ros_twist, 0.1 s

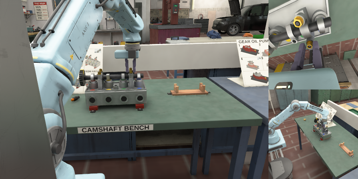R 662 -202 178, 0 0 -100, -10 -99 0, 20. Base. Camera -208 -170 395, 94 -4 -34, -5 -100 -2

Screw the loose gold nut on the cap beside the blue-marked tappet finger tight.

twist: {linear: {x: 0.019, y: -0.007, z: -0.003}, angular: {x: 0.00, y: -0.01, z: 1.97}}
gripper: {position: 0.020}
cmd_vel: {linear: {x: 0.000, y: 0.000}, angular: {z: 0.00}}
